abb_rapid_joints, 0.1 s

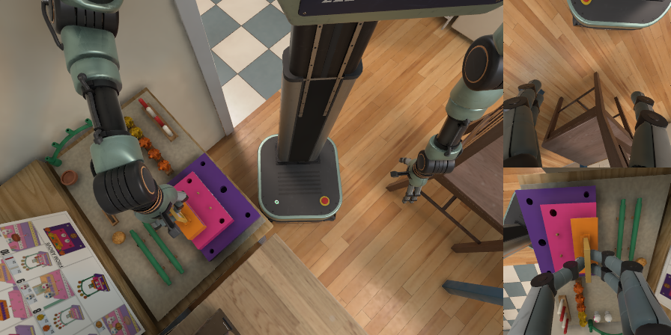R joints -28 44 117 36 -82 68, 290 -385 961, 2 -3 -100, 65 -76 3, 2, tips 0 -9 145, 12 10 146, -12 10 146. L joints -7 6 28 -2 -24 2, 144 333 625, -3 12 -99, -100 1 4, 126, tips 0 75 145, 12 -74 147, -12 -74 147. Torso joints 930. Base. Camera 386 -156 1592, -30 -6 -95, 1 100 -7
T_ROB_R: MoveAbsJ [-28.4,43.6,117.1,35.8,-82.0,68.2], vmax, fine, tool0;
T_ROB_R: g_MoveTo 2.0;
T_ROB_R: Set_thumb [0.0,-9.4,144.8];
T_ROB_R: Set_index [11.5,9.9,145.9];
T_ROB_R: Set_middle [-11.5,9.5,146.4];
T_ROB_L: MoveAbsJ [-6.6,6.3,28.2,-2.1,-23.6,1.9], vmax, fine, tool0;
T_ROB_L: g_MoveTo 126.1;
T_ROB_L: Set_thumb [0.0,75.1,145.5];
T_ROB_L: Set_index [11.5,-74.1,146.5];
T_ROB_L: Set_middle [-11.5,-74.1,146.5];
Set_torso [930.2];
Set_base [0.0,0.0,0.0];

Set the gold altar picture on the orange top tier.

T_ROB_R: MoveAbsJ [-28.4,42.8,116.4,35.2,-81.7,67.5], vmax, fine, tool0;
T_ROB_R: g_MoveTo 0.0;
T_ROB_R: Set_thumb [0.0,12.1,132.9];
T_ROB_R: Set_index [11.5,-6.2,137.8];
T_ROB_R: Set_middle [-11.5,-7.8,138.0];
